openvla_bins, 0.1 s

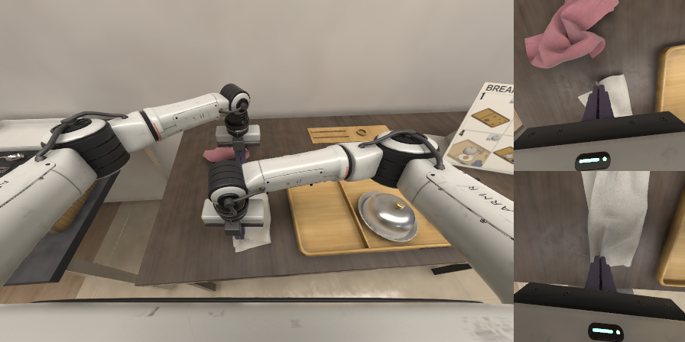R -49 181 491, 1 62 78, 100 0 -1, 2. L -56 -19 633, 0 62 78, 100 -4 4, 2. Base. Head 0 52. Camera 1361, 0 -62 -78

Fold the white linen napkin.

129 126 124 128 126 126 0 129 126 126 128 128 128 5 128 128 128 128 128
